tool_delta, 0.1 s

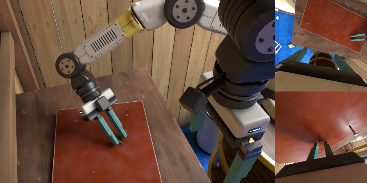R -53 681 495, 52 70 -48, 68 0 73, 24. L 136 410 269, 0 100 0, -32 0 95, 110. Camera 715, 1 70 72, 100 -1 0

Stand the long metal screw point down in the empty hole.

R500500500500500500476 L500500500500500500500
